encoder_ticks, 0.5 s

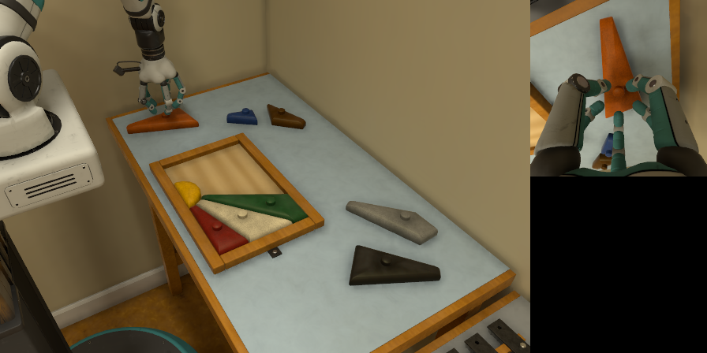R joints -48 48 101 -1 31 31, 416 398 66, 0 -1 -100, 95 30 0, 48, tips 0 -32 147, 30 -10 147, 19 26 147, -19 26 147, -31 -10 146. Torso joints 830. Base. Camera 113 -744 763, 37 67 -65, 87 -49 -2
1499,2592,3196,2042,2403,2401,48,0,-32,147,30,-10,147,19,26,147,-19,26,147,-31,-10,146,830,0,0,2048

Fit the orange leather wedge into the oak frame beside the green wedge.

1500,2607,3194,2045,2388,2398,40,0,-27,147,25,-8,147,16,22,147,-16,21,147,-27,-9,146,830,0,0,2048
